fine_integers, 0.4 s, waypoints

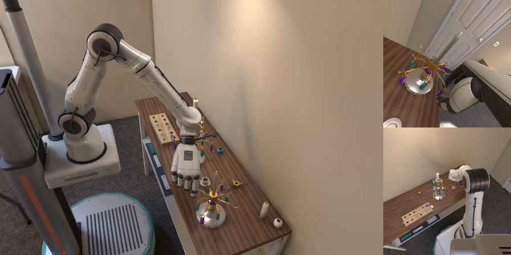R 432 -319 103, -8 -8 -99, -33 -94 11, 15, tips 31 39 177, 30 94 178, 8 57 91, -14 54 84, -30 54 77. Base. Camera 170 -952 945, 30 74 -60, 93 -36 3
43239,-31853,10326,29990,-5171,-1024,1496,3086,3915,17702,3032,9370,17810,795,5711,9091,-1384,5364,8374,-3010,5379,7710,0,0,0

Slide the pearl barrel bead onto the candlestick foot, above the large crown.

43472,-31804,11189,30180,-4803,-800,2633,2094,3132,17616,2157,10187,17809,895,6011,10291,-1384,5664,9274,-3010,5479,8211,-7,4,0
